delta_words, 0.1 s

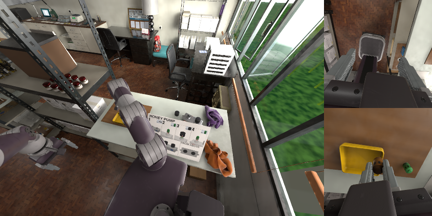R -320 753 568, 1 100 -1, 100 -1 8, 22. L -470 561 140, 0 100 0, 36 0 93, 94. Base. Head -69 52. Camera 874, 0 79 62, 100 0 0

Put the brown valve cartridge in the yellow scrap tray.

R left 40 down 7 near 13 ccw 3 close 10 L right 0 tipaway 0 B500500500 E501500
